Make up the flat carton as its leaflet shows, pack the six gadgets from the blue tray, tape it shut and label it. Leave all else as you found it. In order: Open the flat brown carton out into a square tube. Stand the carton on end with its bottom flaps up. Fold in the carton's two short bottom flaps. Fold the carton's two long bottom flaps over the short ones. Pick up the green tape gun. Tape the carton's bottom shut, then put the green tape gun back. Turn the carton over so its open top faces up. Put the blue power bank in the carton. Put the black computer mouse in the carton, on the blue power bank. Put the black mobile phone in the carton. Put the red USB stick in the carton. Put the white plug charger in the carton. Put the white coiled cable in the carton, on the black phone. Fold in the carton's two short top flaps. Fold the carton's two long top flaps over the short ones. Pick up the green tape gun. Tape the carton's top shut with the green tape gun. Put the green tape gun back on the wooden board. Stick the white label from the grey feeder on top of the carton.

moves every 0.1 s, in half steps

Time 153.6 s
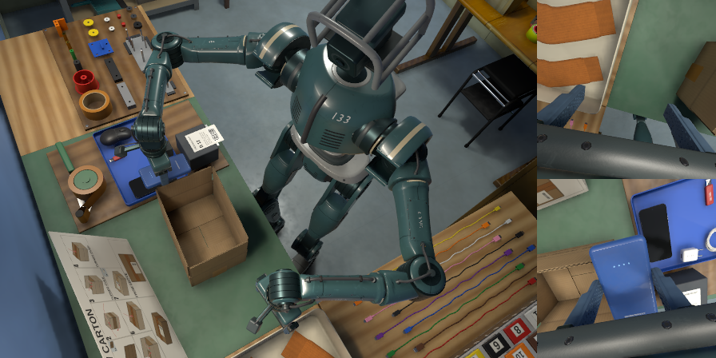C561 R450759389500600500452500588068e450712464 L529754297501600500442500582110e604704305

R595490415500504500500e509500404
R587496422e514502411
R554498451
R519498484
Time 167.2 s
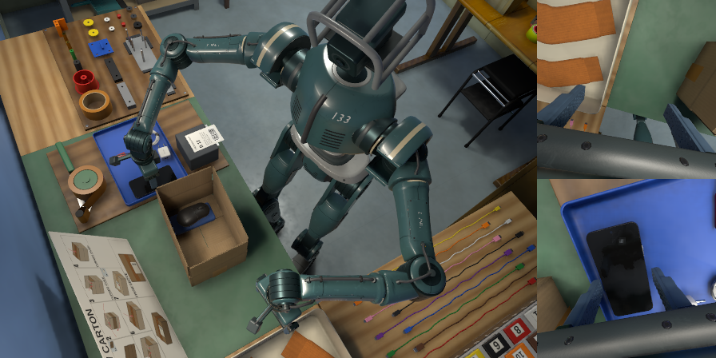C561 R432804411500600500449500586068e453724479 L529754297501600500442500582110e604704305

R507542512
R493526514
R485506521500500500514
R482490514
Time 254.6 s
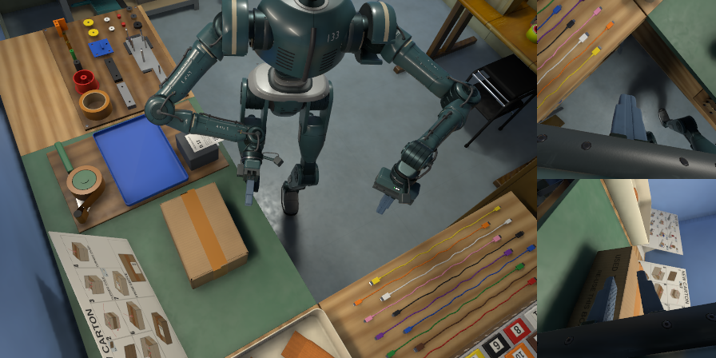C561 R514780379496531405499405469030e444743438 L606751366487595472410500544000e662709439

R500500500 B492524448
B491527441
B490530435
B489533429
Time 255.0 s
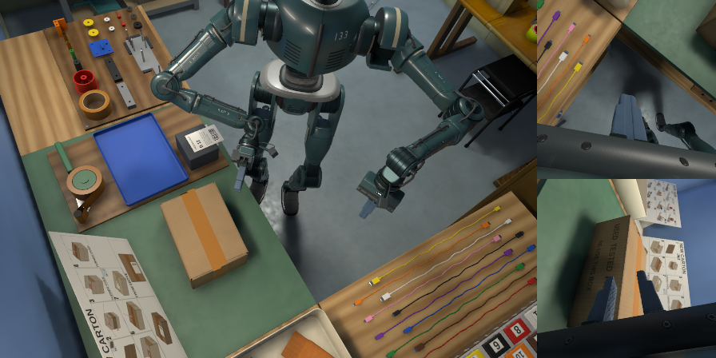C561 R504780393477531408493405470030e446743461 L591751362482595476421500561000e660709424

B489534425
B488536422
B488537420
B488537419
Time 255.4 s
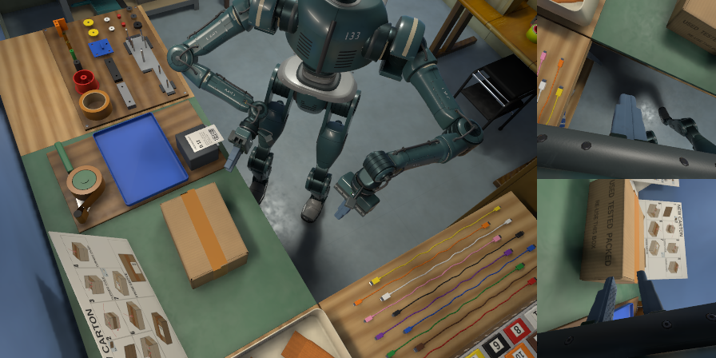C561 R495780412456531416486405472030e455743492 L573751361476595481437500578000e655709406

B489537419
B488537419
B488536421
B489535425
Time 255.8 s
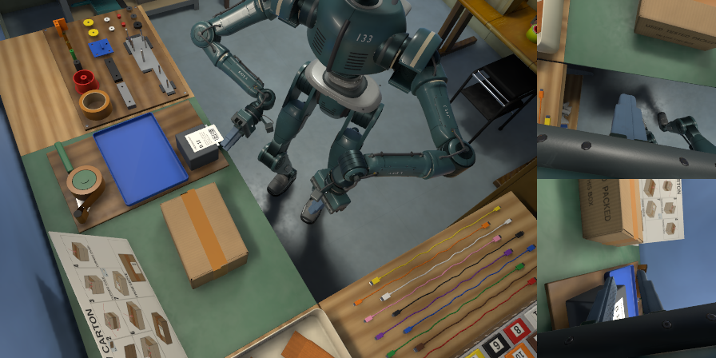C561 R491780433437531429479405476030e471743520 L554751365472595487458500591000e645709388

B490533429
B490530434
B491527440
B492524447
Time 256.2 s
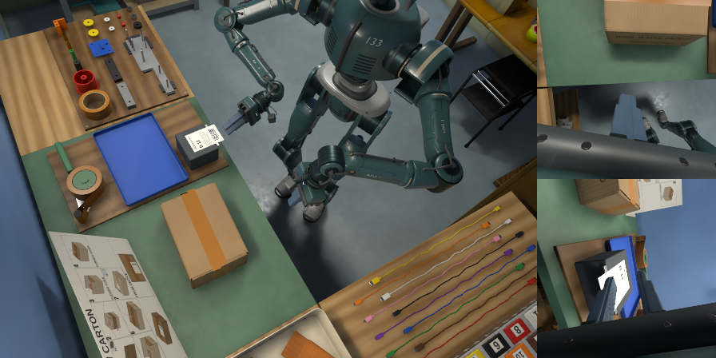C561 R492780450425531442475405481030e490743540 L540751370470595493476500597000e633709376

B493521454
B494517463
B495513471
B496509480
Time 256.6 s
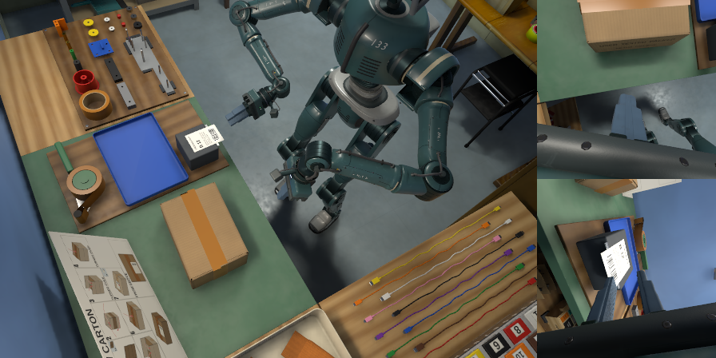C561 R494780459419531451473405484030e502743549 L533751375470595496487500599000e625709369

B498504490
hold
hold
hold
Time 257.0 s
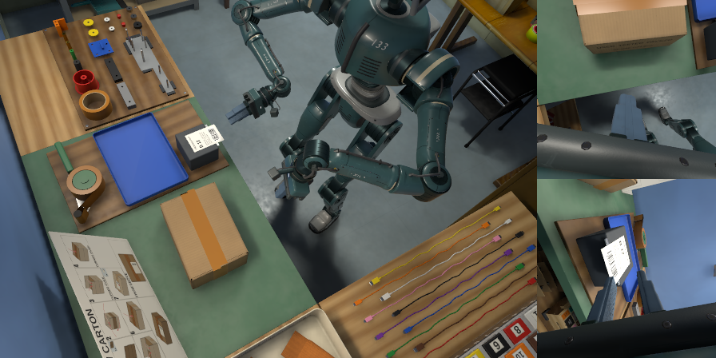C561 R493780460418531451473405484030e504743551 L533751375470595496488500599000e624709369

hold
R491518495492500512500
R483534490485500523500
R483542490483500528500
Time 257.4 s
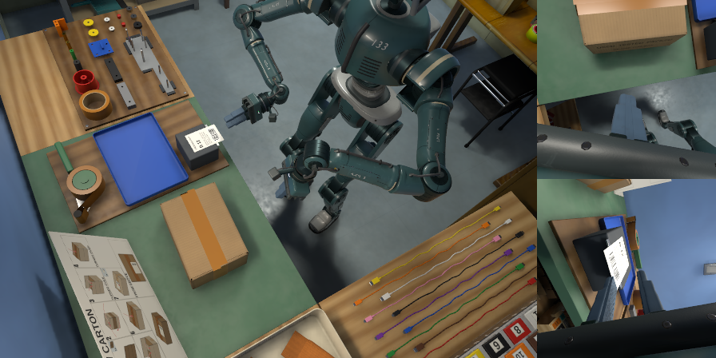C561 R491785458415519450484402490030e506746550 L533751375470595496488500599000e624709369

R485540489482498526494
R484536487485498523500
R479526485490498517500
R471514481495500509500
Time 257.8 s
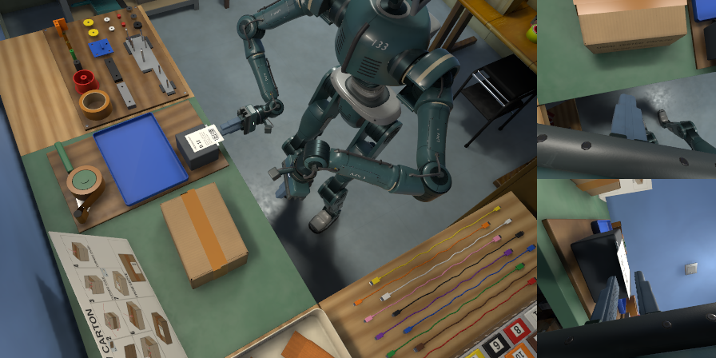C561 R487792455414501448500400500024e510752545 L533751375470595496488500599000e624709369

R467504481499500503500
R478500487
hold
R500500500
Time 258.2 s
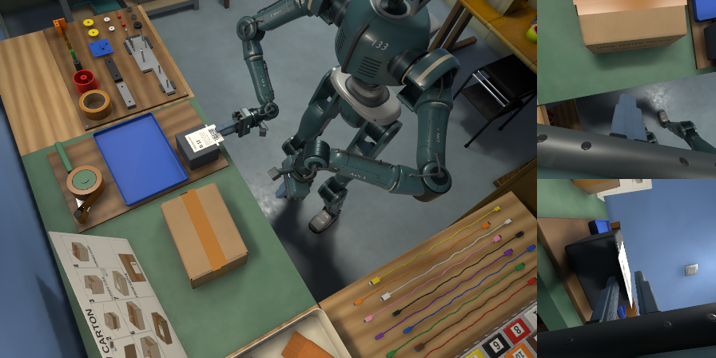C561 R483792453414500448500400500024e510752543 L533751375470595496488500599000e624709369

R500498500500500500476
hold
R500500500
hold
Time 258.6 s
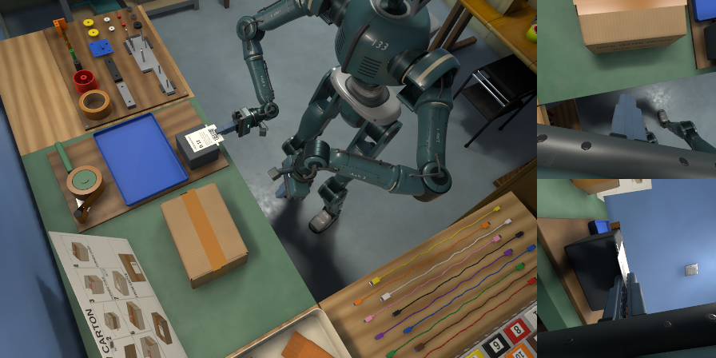C561 R483792453414500448500400500001e510752543 L533751375470595496488500599000e624709369

hold
hold
R500498500
R500484500e491490499
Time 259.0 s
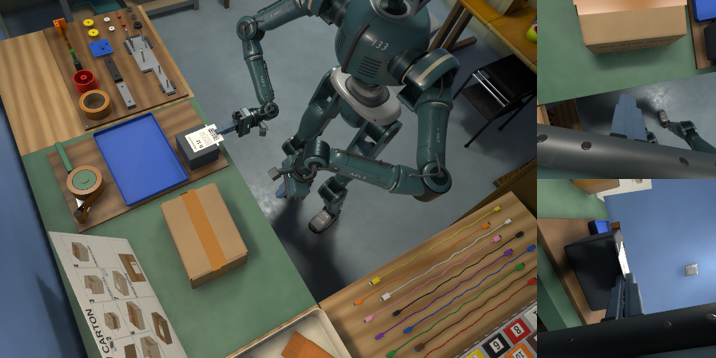C561 R483791453414500448500400500000e510752543 L533751375470595496488500599000e624709369

R500466500e487482505
R501450502e485478512
R501444502e484478515
R500462500
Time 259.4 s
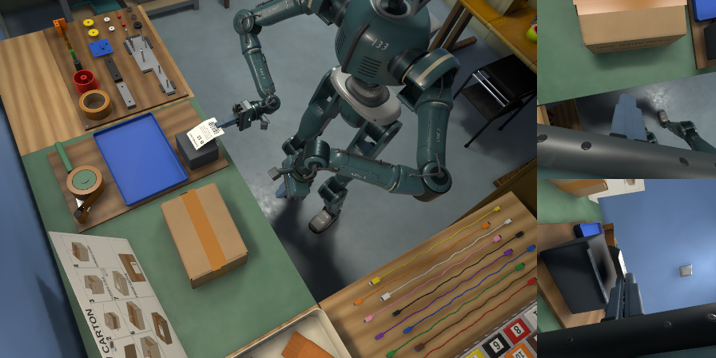C561 R483781453414500448500400500000e506748545 L533751375470595496488500599000e624709369

hold
hold
hold
hold
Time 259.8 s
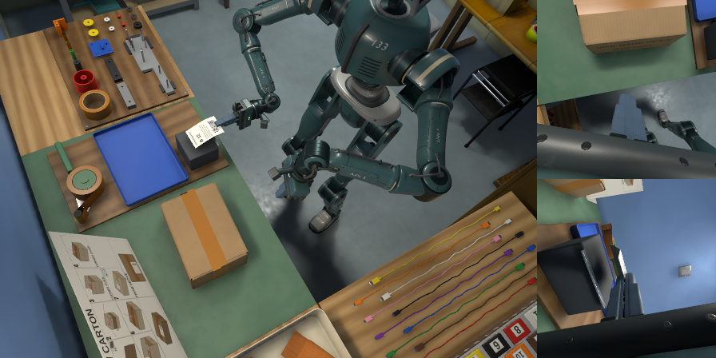C561 R483780453414500448500400500000e506747545 L533751375470595496488500599000e624709369

hold
R502502499
hold
hold
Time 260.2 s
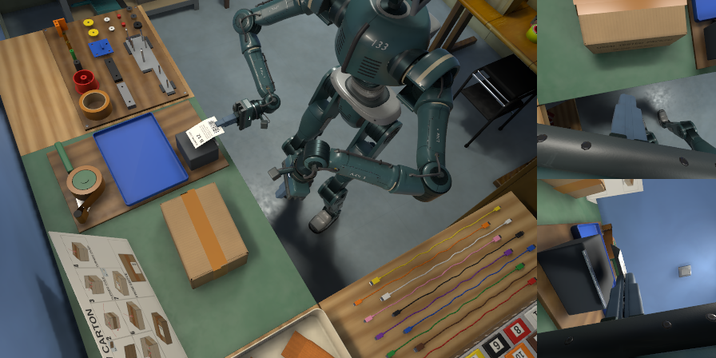C561 R483781453414500448500400500000e506747545 L533751375470595496488500599000e624709369

hold
R517482461506478498500 L498520501
R534464422514454497500 L497538499
R540456407516444496500e467446492 L497548499
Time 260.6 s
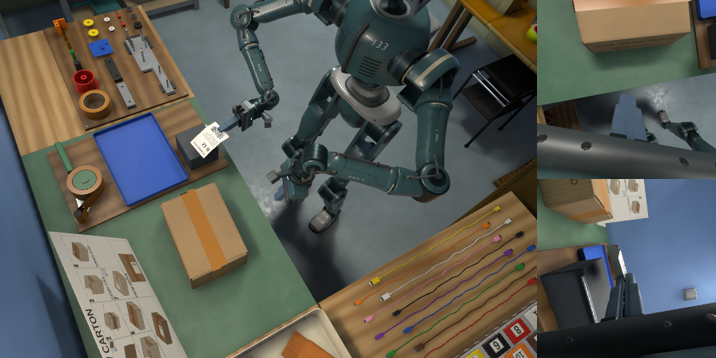C561 R488776442427505431499400494000e504744545 L532756375470595496488500599000e624711369

R541462408516442496500e467442487 L497544497
R544466409517442495500e470444480 L499528498
R544472411517442495500e474448474
R545476413516444496500e477450464
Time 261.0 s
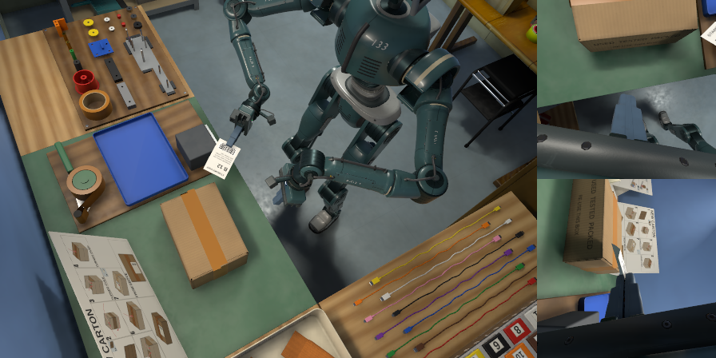C561 R497768423463516409501402482000e497732541 L532761375470595496488500599000e624713369

R545480413516444496500e482450454 L500500500
R544484416517442495500
R545486418517442495500
R544490420516444496500
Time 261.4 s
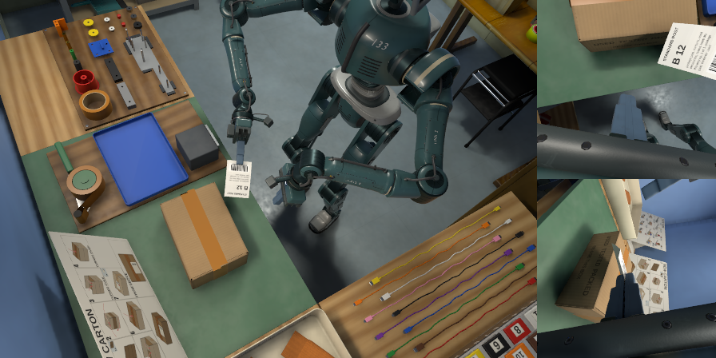C561 R506765404504528404508404473000e494723529 L532761375470595496488500599000e624713369

R544496420517444495500
R544502422517444495500
R541502430516446496500
R528502461510466498500
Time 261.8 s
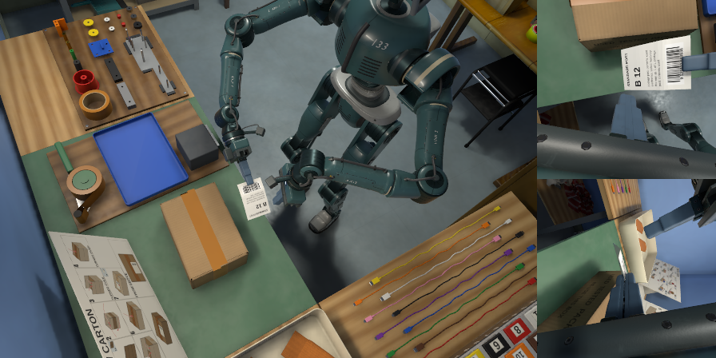C561 R515764388541537417517407467000e500726509 L532761375470595496488500599000e624713369

hold
R499500503
hold
B501500500
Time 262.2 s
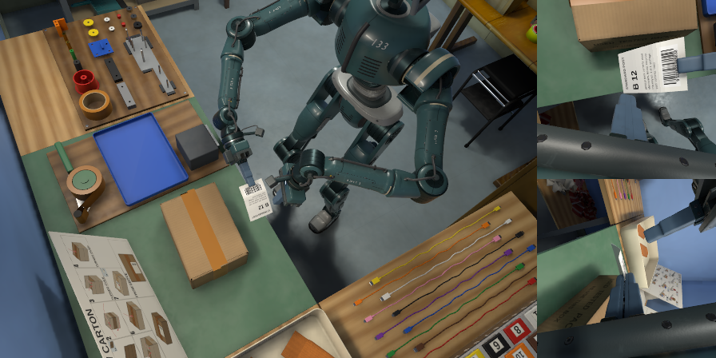C561 R515764388542538417518407467000e501726506 L532761375470595496488500599000e624713369

B509499500
B524498499
B540497498
B550497498
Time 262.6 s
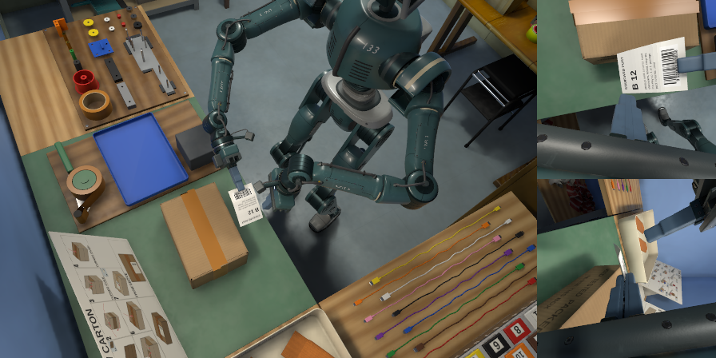C561 R505764382541538417518407467000e493726502 L522761369469595496488500599000e616713364

B552497498
B546497499
B533497499
R503498501 B516499499
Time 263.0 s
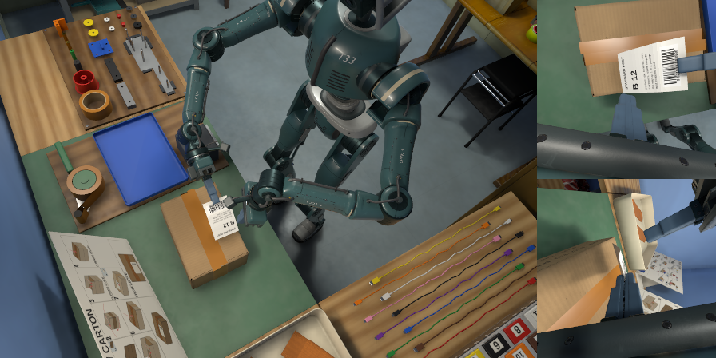C561 R489765372541538417517407466000e477726491 L505762359470595496488500599000e599713353

R505496502500500500500
R505496502
hold
hold
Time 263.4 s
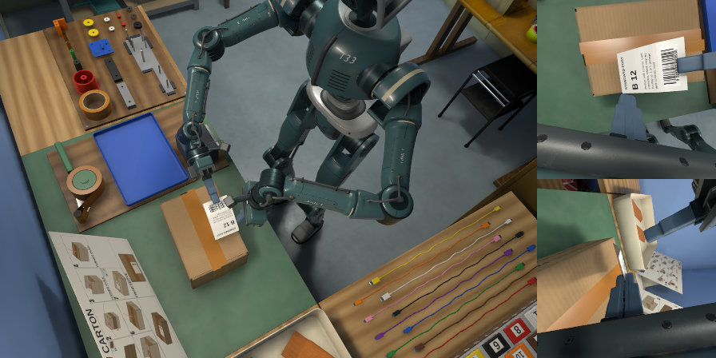C561 R490764372541538417517407466000e476726491 L506761359469595496488500599000e598713353

hold
hold
R494528507505500502500 L484520498
R487558511510500504500 L464542497
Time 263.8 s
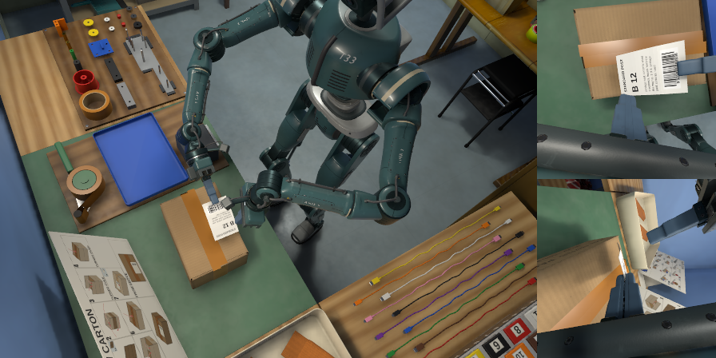C561 R489768373541540418518409464000e476726491 L504764359470595496489500599000e597714353

R485570517514500507500 L456552498
R486562519514502507500 L460550497
R491552516511500506500 L466550496
R494540513508500503500 L471550498
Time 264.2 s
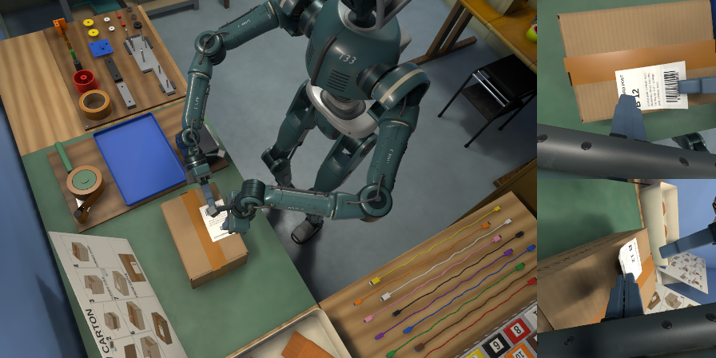C561 R486781377539549422522413456000e478728490 L495775358470595496489500599000e588719357

R497522508 L483552500
L494548502
L501536502
R498500501 L499526503
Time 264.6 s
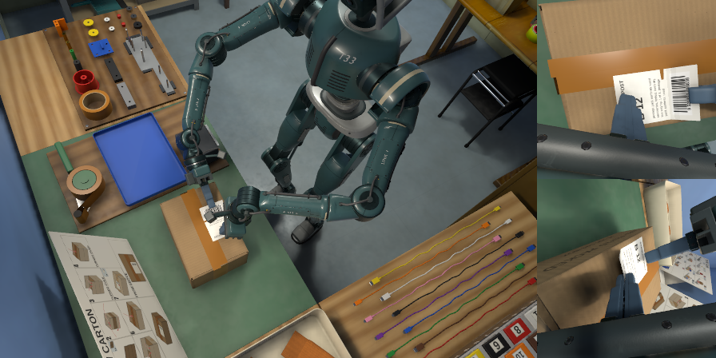C561 R486783377539550422522413455000e478729490 L494785359470595496489500599000e586724359

L500522500
L500518500
R498502501 L500516500
hold
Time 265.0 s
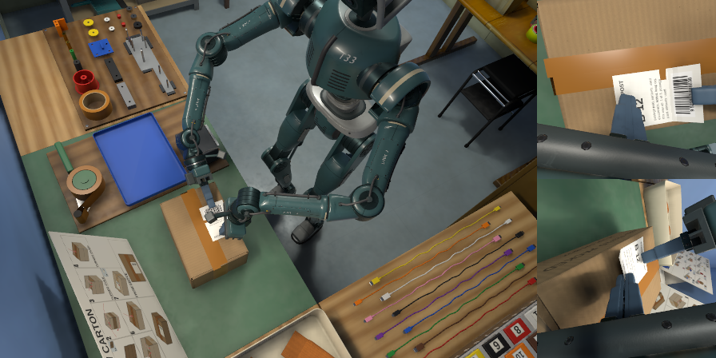C561 R486783377539550422522413455000e478730489 L494786359469595496489500599000e586725359

hold
R498500501500500500512
R498498501 L500514500
R498496501
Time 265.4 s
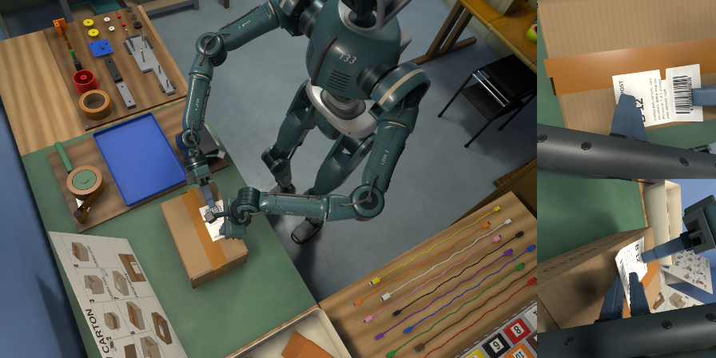C561 R486782377539550422522413455012e478730490 L494786359469595496489500599000e586725359

R497492503
R490484517
R482476531500500500528
R480472536
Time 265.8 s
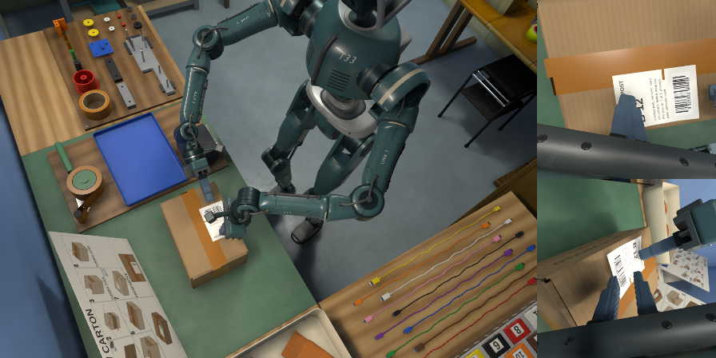C561 R484779382538550422522413455025e475727494 L494786359469595496489501599000e586725359

R481468538 L500512500
R478454541 L498504501
R473440545 L496496506
R474432547 L488492524e490490502
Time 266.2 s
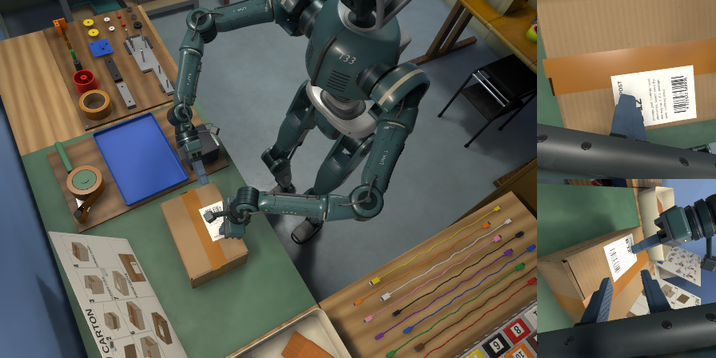C561 R479768391538550422522413455040e470720504 L493785360470595496488500599000e586725359

R477434546 L479492540
R486458529 L479498540
R496486510 L484506530
L491514514
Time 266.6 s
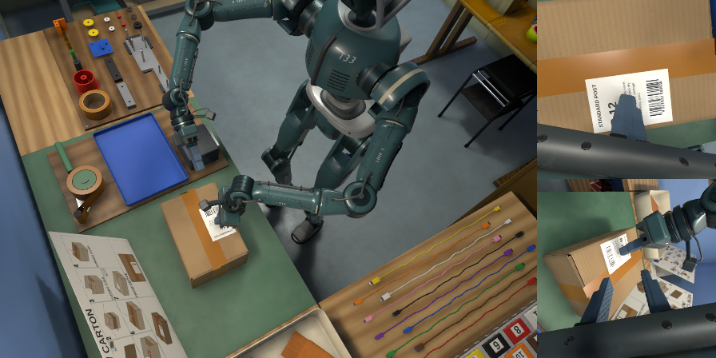C561 R476760397538550422522413455040e468714512 L490785367470595496489500599000e581724361

L498518505
L501514502
hold
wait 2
L499504503
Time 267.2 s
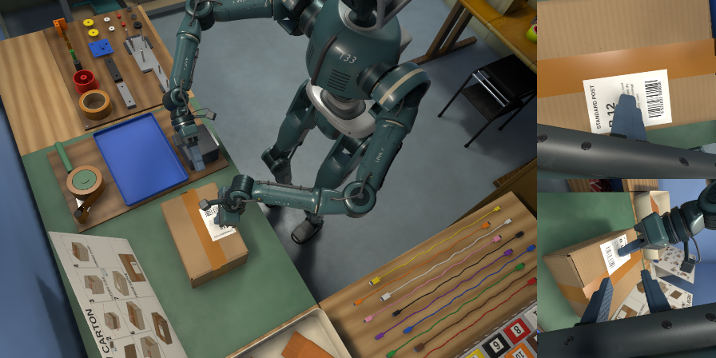C561 R477760397539550422522413455040e468714511 L489786368469595496488501599000e581725361

L497496508
L490492523
L482492535
L480498536
